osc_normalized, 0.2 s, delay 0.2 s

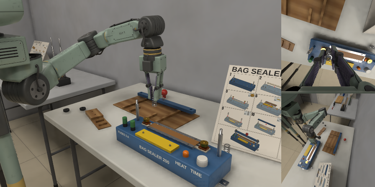R 586 -249 177, 1 -1 -100, 25 -97 1, 17. Base. Camera 17 -796 462, 64 69 -33, 73 -69 -4

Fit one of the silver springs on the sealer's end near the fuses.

[-0.048, 0.114, 0.021, -0.008, -0.008, -0.010, 0.84, 0.000, 0.000, 0.000]
